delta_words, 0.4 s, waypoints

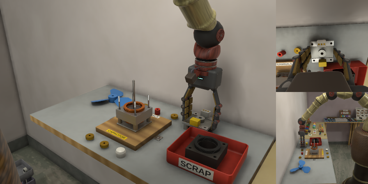R 198 392 705, 0 100 0, 76 0 -65, 83. Camera 422, -1 38 92, 100 1 0

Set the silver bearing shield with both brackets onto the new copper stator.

R left 57 up 136 away 1 tipaway 0 close 13
